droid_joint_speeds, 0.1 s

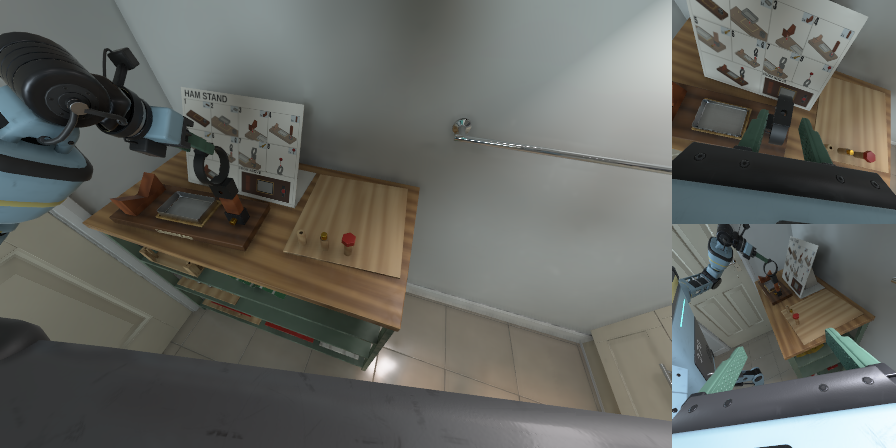R joints 33 57 43 130 -56 91 -14, 329 -319 370, 36 82 -45, 90 -43 -6, 110. L joints 80 57 -30 116 -120 91 34, 562 338 278, 64 -8 -76, -11 -99 1, 44. Torso joints 425. Base. Camera 181 8 529, 64 7 -77, 11 -99 0

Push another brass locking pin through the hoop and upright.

[0.00, 0.00, 0.00, 0.00, 0.00, 0.00, 0.00, 0.00, -0.04, 0.04, 0.30, 0.33, 0.45, 0.32, 0.92, 0.60, 0.000, 0.000, 0.000, 0.00]
